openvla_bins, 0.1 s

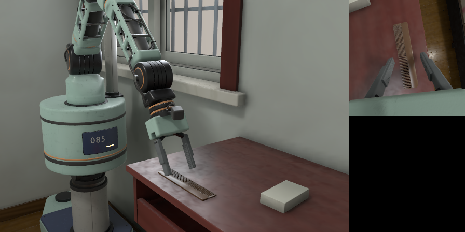R 14 123 777, 28 94 -17, -81 14 -57, 58. Camera 350, 1 -97 -26

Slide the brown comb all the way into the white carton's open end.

129 133 129 128 128 128 153
